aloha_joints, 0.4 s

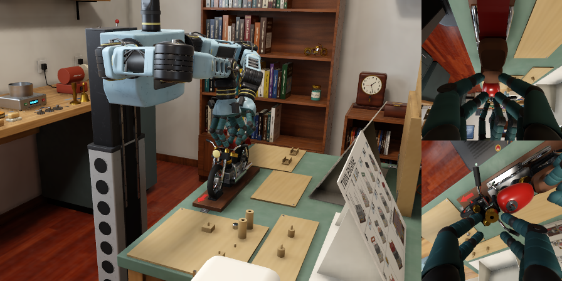R joints 96 29 -101 123 84 -85 34, 354 -73 985, 12 -7 -99, 50 87 0, 30, tips 18 -23 131, 19 23 131, -19 23 131, -19 -23 131. L joints 79 63 -98 132 -89 45 63, 338 46 972, 1 -62 -79, 100 0 1, 21, tips 18 18 130, 19 -19 130, -19 -13 128, -19 13 128. Torso joints 742. Base. Camera 803 -1242 1370, -38 88 -29, 91 40 2
[1.379, 1.101, -1.704, 2.309, -1.556, 0.777, 1.100, 0.19, 0.018, 0.018, 0.130, 0.019, -0.019, 0.130, -0.019, -0.013, 0.128, -0.019, 0.013, 0.128, 1.683, 0.505, -1.767, 2.150, 1.466, -1.490, 0.599, 0.27, 0.018, -0.023, 0.131, 0.019, 0.023, 0.131, -0.019, 0.023, 0.131, -0.019, -0.023, 0.131, 0.742, 0.000, 0.000, 0.000]

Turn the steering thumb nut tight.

[1.367, 1.097, -1.712, 2.300, -1.562, 0.766, 1.092, 0.06, 0.018, 0.015, 0.129, 0.017, -0.014, 0.129, -0.019, -0.012, 0.128, -0.019, 0.012, 0.128, 1.682, 0.504, -1.766, 2.147, 1.463, -1.487, 0.586, 0.19, 0.018, -0.018, 0.131, 0.019, 0.014, 0.131, -0.019, 0.014, 0.131, -0.019, -0.014, 0.131, 0.741, 0.000, 0.000, 0.000]
